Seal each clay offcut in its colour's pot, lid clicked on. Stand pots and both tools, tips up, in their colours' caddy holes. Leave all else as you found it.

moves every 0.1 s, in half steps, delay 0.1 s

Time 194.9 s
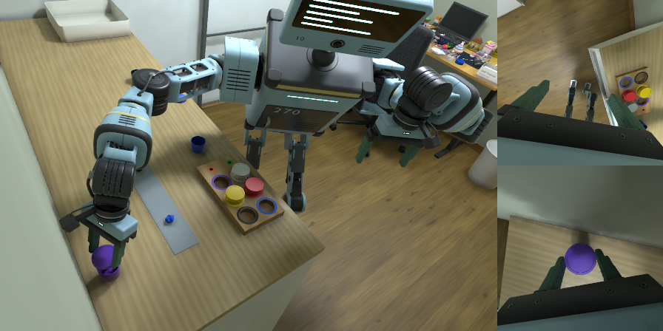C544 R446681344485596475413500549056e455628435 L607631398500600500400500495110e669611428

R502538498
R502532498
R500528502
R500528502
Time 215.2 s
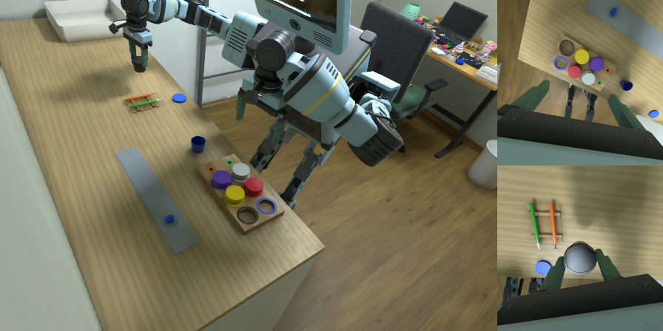C544 R421669544500600500422500563056e461635608 L527631415500600500424500564110e593611395

R548496404500486500500
R546500404500486500500
R546500404500486500500
R548500404498486500500e462482432
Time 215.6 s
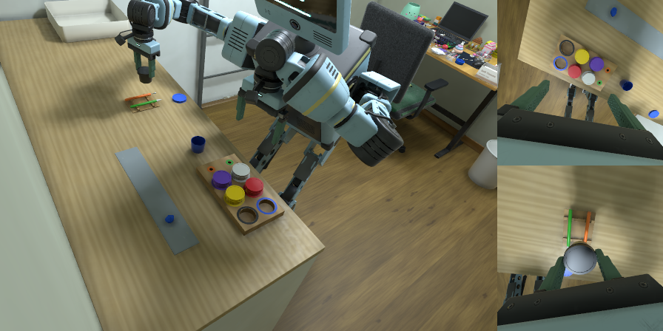C544 R432668523500600501416499554056e453630596 L527631415500600500424500564110e593611395

R548500404498488498500
R548502406500488498500
R546500406500488500500
R544500412498490500500
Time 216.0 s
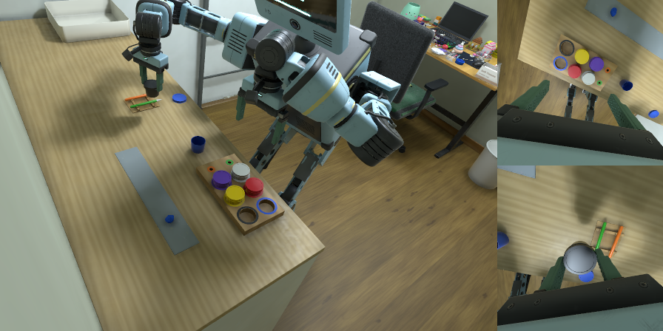C544 R443668499500600501411500545056e444624575 L527631415500600500424500564110e593610395

R540500422498492500500e484492424
R528500444498494500500e490498444
R516500464
R508500484
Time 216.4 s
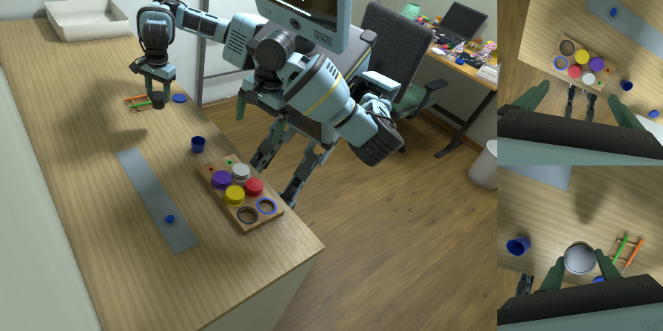C544 R449668487500600500409500541056e442623564 L527631415500600500424500564110e593610395

R502500496
hold
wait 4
B500501501
B500502501
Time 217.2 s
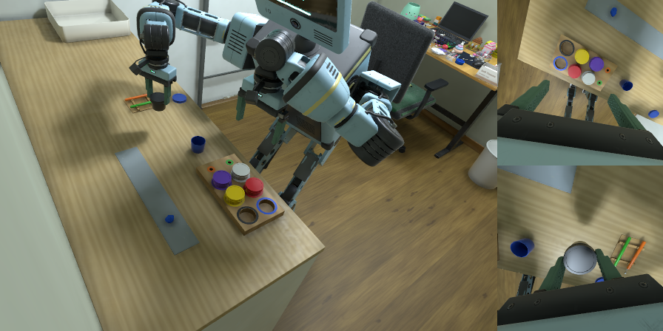C544 R450668486500600500409500541056e442622562 L527631415500600500424500564110e593610395

B501502501
B501503501
B501503501
B500503501
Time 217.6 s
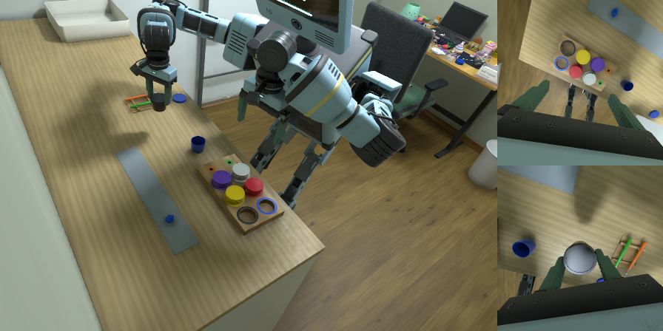C544 R451668485500600500409500541056e442622561 L528631414500600500423500564110e594610394

B500503501
B501504502
B501505502
B501505502
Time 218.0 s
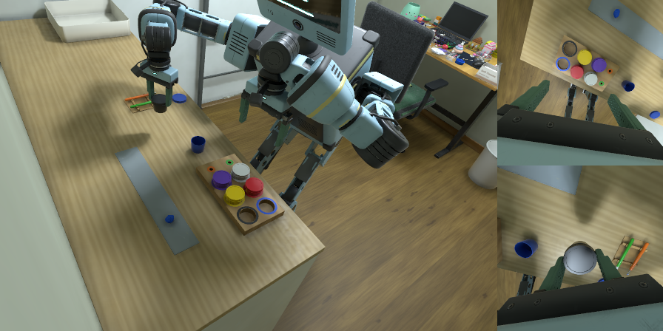C544 R452667483500600500409500540056e444622558 L530631412500600500423500564110e596610393

B501505502
B501504502
B501505502
B501505502
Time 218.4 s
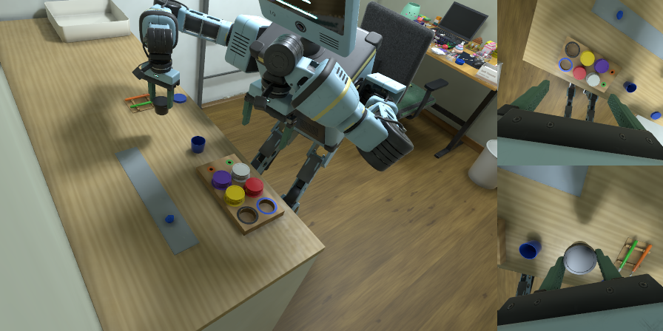C544 R453667481500600500408500540056e444622556 L531631410500600500423500563110e597610391

B501505502
B501505502
B501506502
B501506502
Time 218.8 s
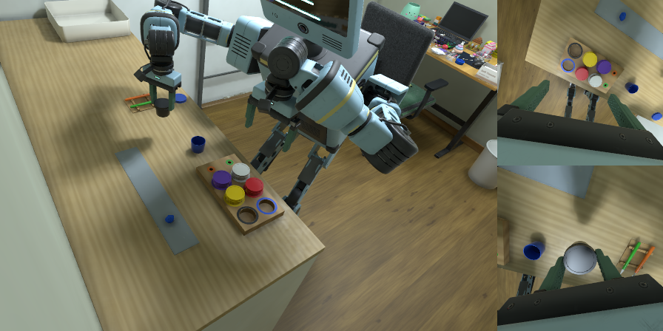C544 R455668478500600500408500539056e446622553 L534631408500600500422500563110e600610389

B501505502
B501505502
B501505502
B501504502
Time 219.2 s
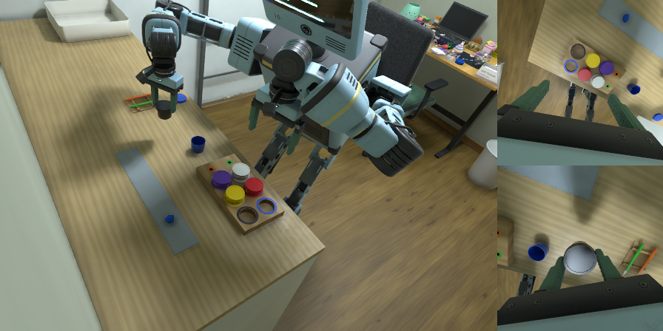C544 R457668475500600500408500539056e447622551 L536631406500600500422500562110e602610388

B500504502
B500504502
B501504502
B501504502
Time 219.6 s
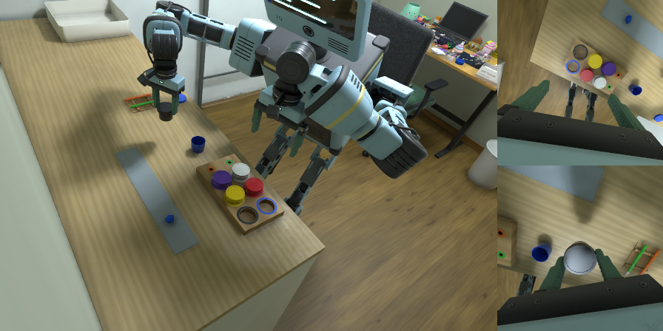C544 R458668473500600500408500538056e448622549 L538631405500600500422500562110e604610387

B501503501
B500503501
B500502501
B500502501
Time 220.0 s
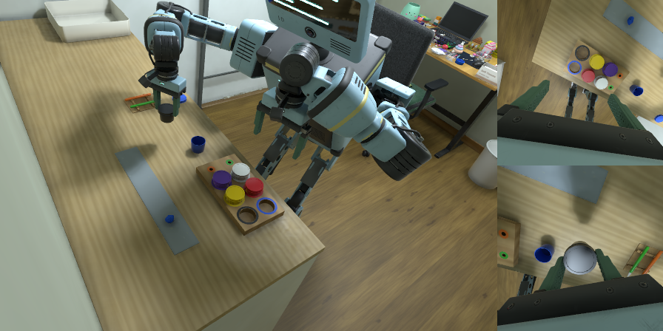C544 R460668471500600500407500538056e449622547 L539631403500600500421500562110e606610386

hold
B501501500
hold
hold
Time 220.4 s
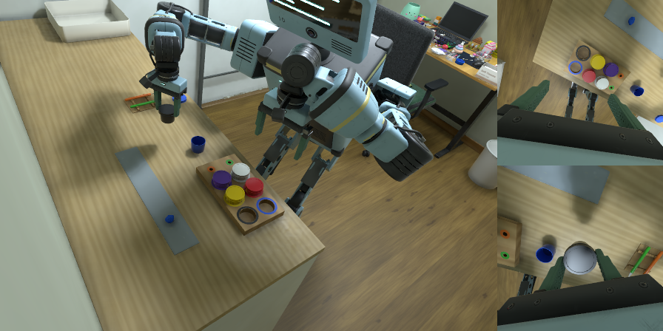C544 R460667471500600500407500538056e449622546 L540631403500600500421500562110e606610385

B500502501
B500503502
B500504502
B501506502
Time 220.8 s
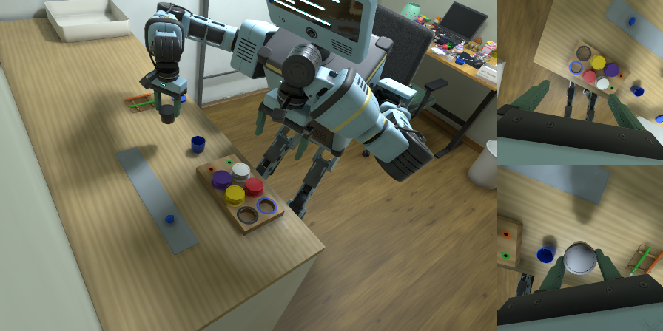C544 R461668470500600500407500538056e450622545 L540631402500600500421500561110e607610385

B502508503
B502508503
B502509504
B501510504
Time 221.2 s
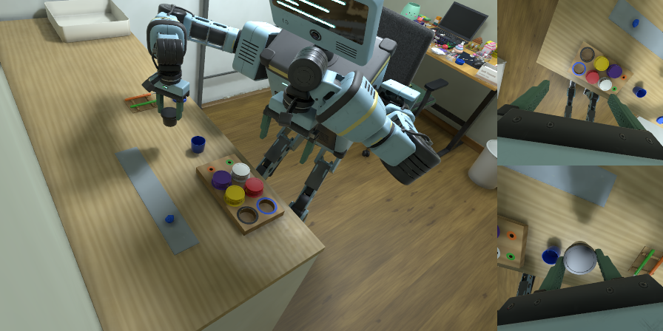C544 R463668466500600500407500537056e451622542 L543631399500600500421500561110e610610382

B501510504
B502510504
B502509504
B502509504
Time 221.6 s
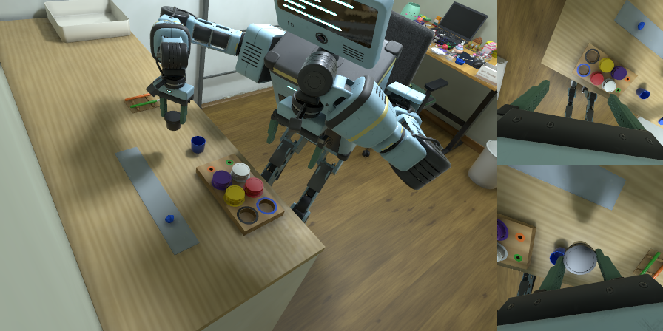C544 R467667462500600500407500536056e454622537 L548631395500600500420500560110e615610379

B502509503
B501508503
B501506503
B501505502
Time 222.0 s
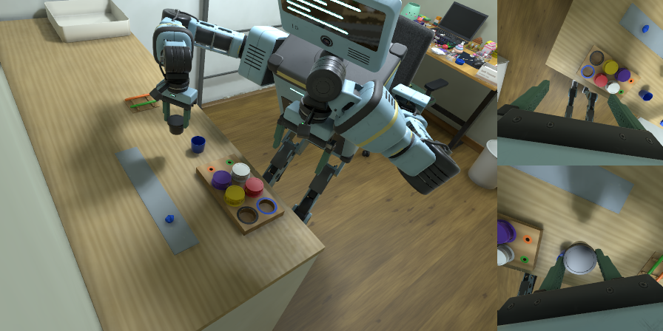C544 R470667457500600500406500535056e457622532 L552631391500600500419500559110e619610376

B501503501
hold
B500501501
B500502501
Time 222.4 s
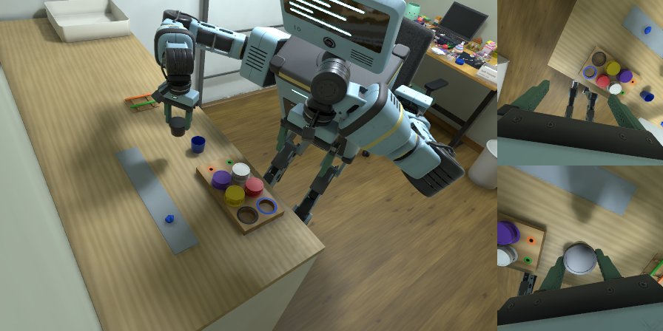C544 R471667456500600500406500534056e457622531 L553631390500600500419500559110e620610376

B500503501
B501505502
B501506503
B502507503
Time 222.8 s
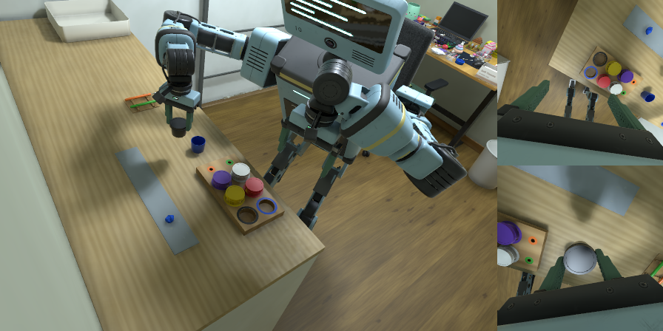C544 R472668454500600500406500534056e458622529 L554631390500600500419500558110e622610375

B502508503
B502510504
B501510504
B502510504
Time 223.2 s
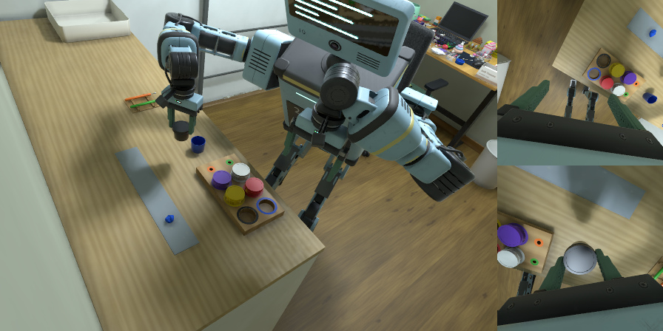C544 R475668450500600500406500533056e460622525 L558631386500600500418500557110e625610372

B502510504
B502510504
B501509504
B501508503
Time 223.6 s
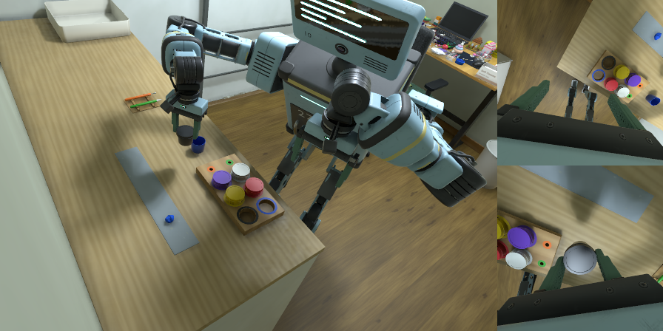C544 R479668445500600500405500532056e463622520 L562631383500600500417500556110e630610369

B501507503
B502506503
B501505502
B501504501
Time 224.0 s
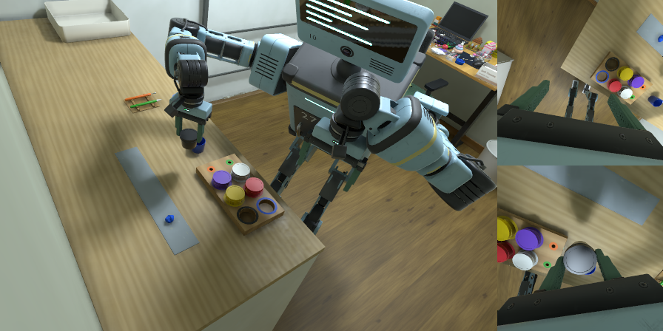C544 R482667442500600500405500531056e465622517 L566631380500600500417500556110e634610367

hold
hold
B500501501
B500503502
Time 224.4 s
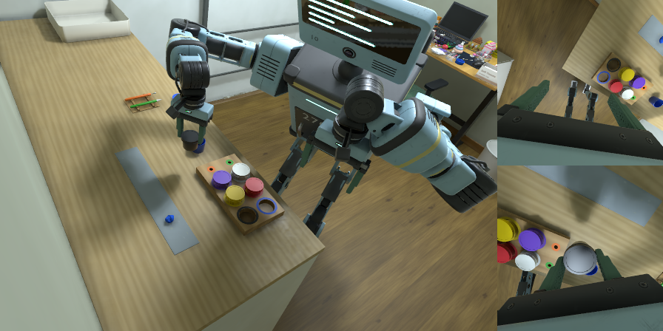C544 R482667441500600500405500531056e466622516 L567631379500600500417500555110e635610367

B501505502
B501507502
B501508503
B502508504
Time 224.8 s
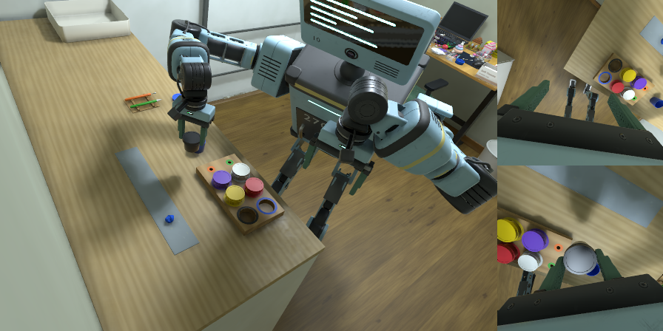C544 R484668439500600500405500530056e467622513 L569631378500600500416500555110e637610365

B502509504
B502510504
B502510504
B502510504
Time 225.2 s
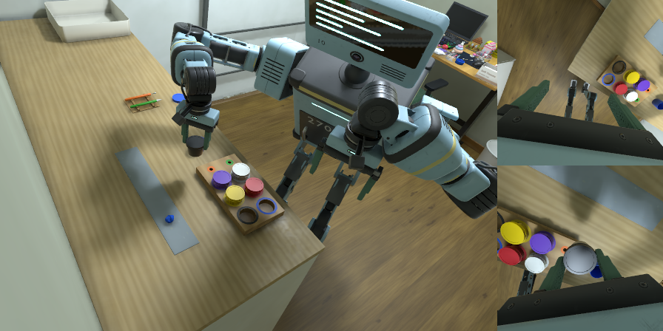C544 R488668435500600500404500529056e470622509 L573631374500600500416500554110e641610363

B502510504
B501509504
B501508503
B501507503
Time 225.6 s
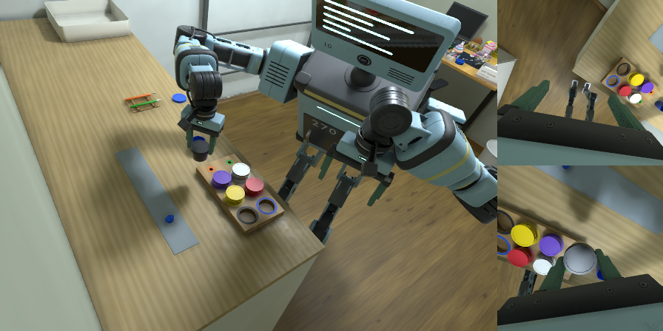C544 R492668430500600500404500528056e473622504 L578631371500600500415500553110e646610360

B501506502
B501505502
hold
B501501501
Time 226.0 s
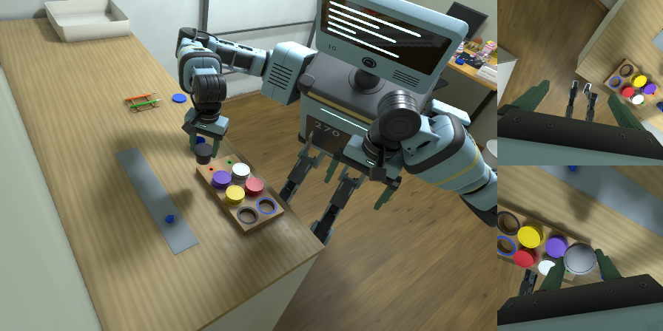C544 R494668427500600500404500527056e475622501 L581631369500600500415500552110e649610359

hold
B500502501
B500504501
B501505502
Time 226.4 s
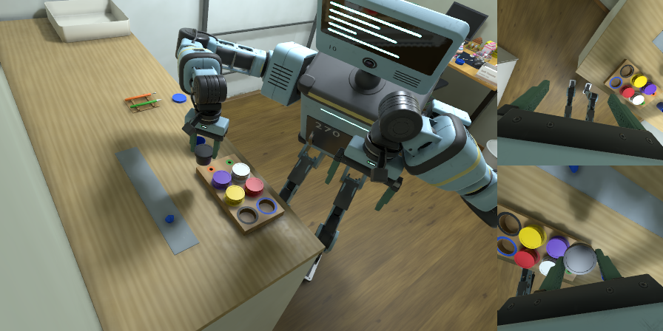C544 R494668426500600500404500527056e475622500 L581631368500600500415500552110e650610358

B501507503
B502508503
B502509503
B502509504
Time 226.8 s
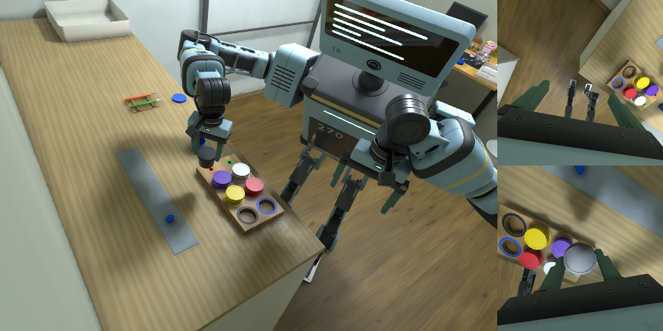C544 R497668424500600500403500526056e477622497 L584631366500600500414500551110e653610357

B501509504
B501510504
B502510504
B502510504
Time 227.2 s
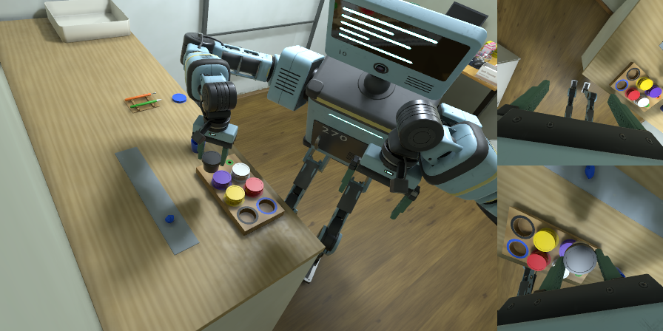C544 R501668419500600500403500525056e481622492 L590631362500600500414500550110e658610354

B502509504
B502508504
B501507503
B501506502
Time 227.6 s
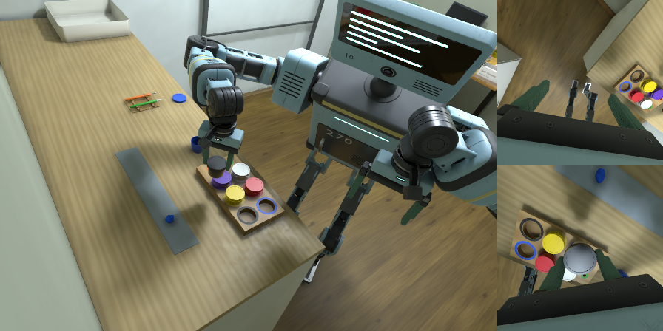C544 R505667415500600500403500524056e483622488 L594631359500600500413500549110e662610352

B501504501
B501503501
hold
hold
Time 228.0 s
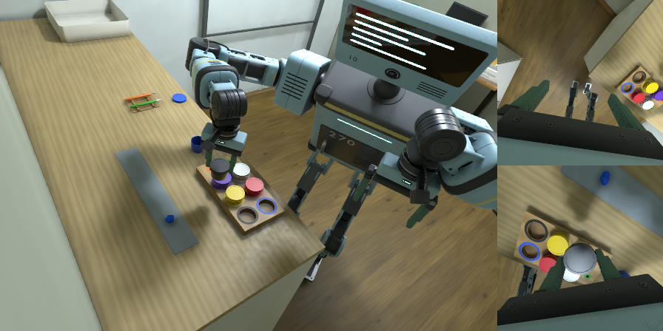C544 R507668413500600500403500523056e484622486 L596631358500600500413500549110e664610351

B500502501
B500504502
B501505502
B501507503
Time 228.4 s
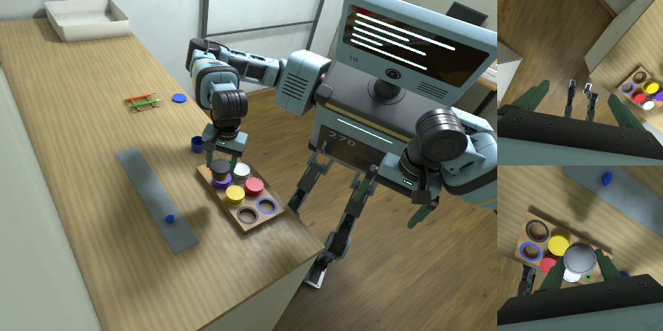C544 R508668412500600500403500523056e486622485 L597631357500600500413500549110e666610350

B502508503
B502509504
B502509504
B501510504
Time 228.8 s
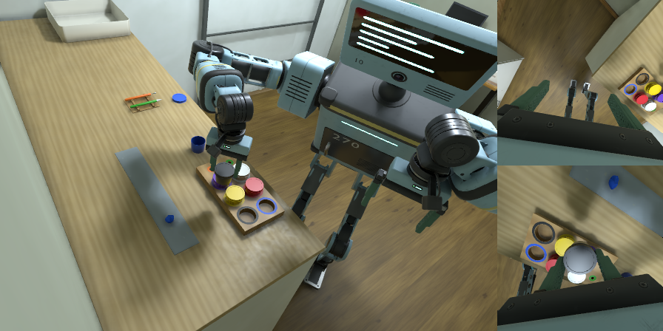C544 R511668409500600500402500522056e488622482 L600631355500600500412500548110e669610348

B502510504
B502510504
B502510504
B501509504
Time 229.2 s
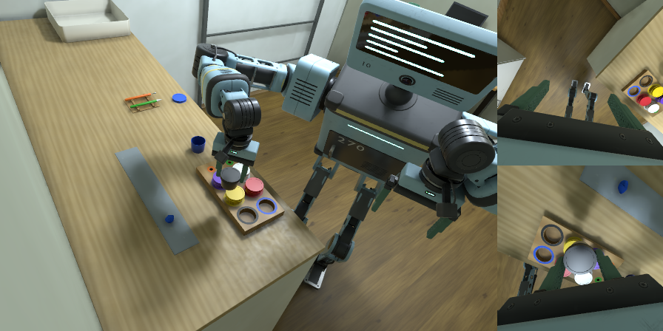C544 R515667405500600500402500521056e491622477 L605631352500600500412500547110e674610346

B501508503
B501506503
B501505502
B501504502
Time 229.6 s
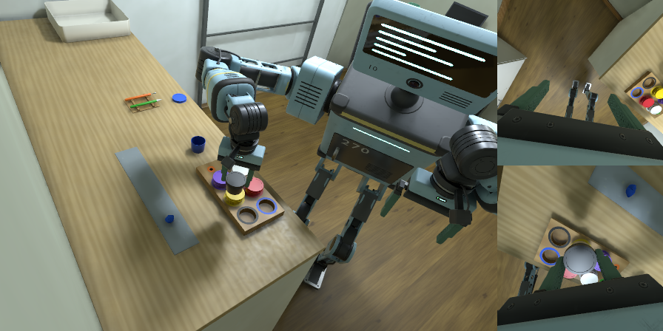C544 R519667401500600500402500520056e494622473 L610631349500600500411500546110e679610344

hold
B500501500
B500502500
B501504501
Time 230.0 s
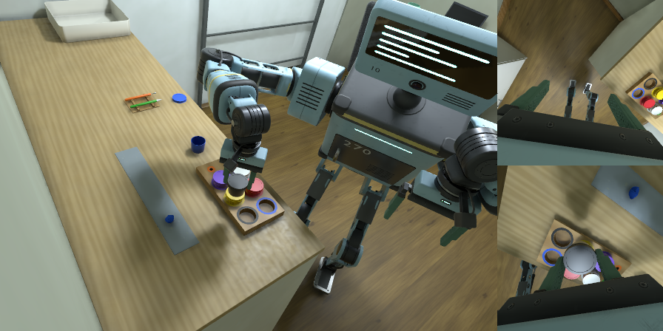C544 R520668400500600500402500520056e495622472 L611631348500600500411500546110e679610344

B501506503
B502507504
B502508504
B502509503
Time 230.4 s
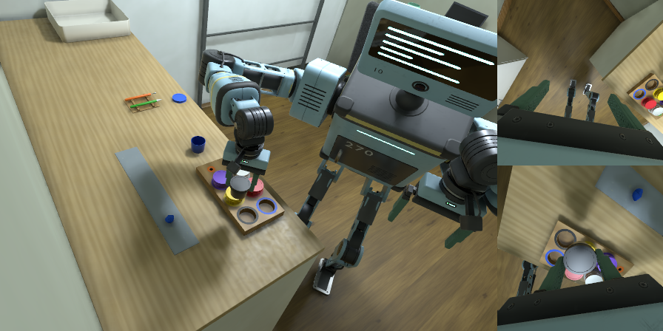C544 R522667398500600500402500519056e496622470 L613631347500600500411500545110e682610343

B501510503
B501509504
B501508504
B501506503
